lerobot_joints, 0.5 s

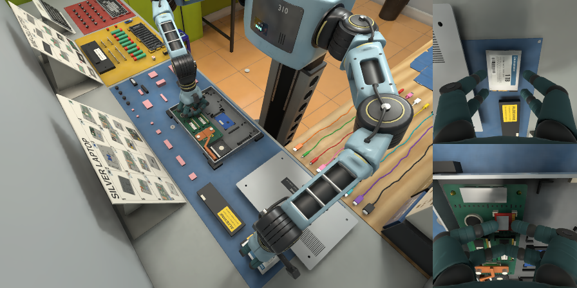R joints 79 42 -105 112 -104 64 75, 394 -87 14, 1 17 -99, -100 3 0, 16, tips 19 -16 108, 19 16 108, -19 4 103, -19 -5 103. L joints 90 52 -110 57 -79 73 -1, 552 451 61, 1 0 -100, 100 -6 1, 57, tips 18 36 131, 19 -36 131, -19 -36 131, -19 36 131. Torso joints 690. Base. Camera 703 467 750, -33 -44 -84, -78 62 -2
{"right_j1.pos": 79.0, "right_j2.pos": 41.6, "right_j3.pos": -104.5, "right_j4.pos": 112.5, "right_j5.pos": -104.1, "right_j6.pos": 63.7, "right_j7.pos": 75.0, "right_grip.pos": 14, "right_thumb_x.pos": 18.6, "right_thumb_y.pos": -15.7, "right_thumb_z.pos": 107.8, "right_index_x.pos": 18.6, "right_index_y.pos": 16.2, "right_index_z.pos": 107.8, "right_middle_x.pos": -18.6, "right_middle_y.pos": 4.5, "right_middle_z.pos": 102.6, "right_ring_x.pos": -18.6, "right_ring_y.pos": -4.9, "right_ring_z.pos": 102.9, "left_j1.pos": 89.6, "left_j2.pos": 52.5, "left_j3.pos": -109.8, "left_j4.pos": 56.9, "left_j5.pos": -78.8, "left_j6.pos": 72.8, "left_j7.pos": -0.8, "left_grip.pos": 51, "left_thumb_x.pos": 18.4, "left_thumb_y.pos": 36.5, "left_thumb_z.pos": 131.2, "left_index_x.pos": 18.6, "left_index_y.pos": -36.5, "left_index_z.pos": 131.0, "left_middle_x.pos": -18.6, "left_middle_y.pos": -36.5, "left_middle_z.pos": 130.9, "left_ring_x.pos": -18.6, "left_ring_y.pos": 36.3, "left_ring_z.pos": 131.0, "t1.pos": 689.8, "forward.pos": 0.0, "left.pos": 0.0, "turn_left.pos": 0.0}

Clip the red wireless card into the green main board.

{"right_j1.pos": 77.7, "right_j2.pos": 41.4, "right_j3.pos": -105.0, "right_j4.pos": 111.0, "right_j5.pos": -104.5, "right_j6.pos": 62.2, "right_j7.pos": 73.9, "right_grip.pos": 1, "right_thumb_x.pos": 18.6, "right_thumb_y.pos": 2.4, "right_thumb_z.pos": 92.8, "right_index_x.pos": 18.6, "right_index_y.pos": -9.7, "right_index_z.pos": 82.9, "right_middle_x.pos": -18.6, "right_middle_y.pos": -9.4, "right_middle_z.pos": 89.4, "right_ring_x.pos": -18.6, "right_ring_y.pos": 9.1, "right_ring_z.pos": 89.1, "left_j1.pos": 89.6, "left_j2.pos": 51.7, "left_j3.pos": -109.7, "left_j4.pos": 55.9, "left_j5.pos": -78.6, "left_j6.pos": 73.1, "left_j7.pos": -1.1, "left_grip.pos": 51, "left_thumb_x.pos": 18.4, "left_thumb_y.pos": 36.4, "left_thumb_z.pos": 131.2, "left_index_x.pos": 18.6, "left_index_y.pos": -36.8, "left_index_z.pos": 131.0, "left_middle_x.pos": -18.6, "left_middle_y.pos": -36.0, "left_middle_z.pos": 130.9, "left_ring_x.pos": -18.6, "left_ring_y.pos": 36.6, "left_ring_z.pos": 131.0, "t1.pos": 688.1, "forward.pos": 0.0, "left.pos": 0.0, "turn_left.pos": 0.0}
